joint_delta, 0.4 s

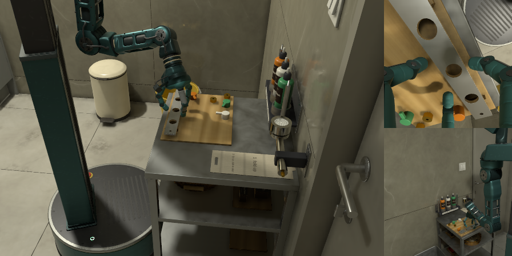R joints 29 -13 118 -31 -77 -127, 298 -182 40, 6 -3 -100, -15 99 -3, 67, tips 0 -42 152, 37 21 152, -36 21 152. Torso joints 736. Base. Camera 53 -1251 773, 21 77 -60, 97 -26 1

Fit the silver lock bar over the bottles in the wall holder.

R501497479500524508501t500500500i501500500m499501500
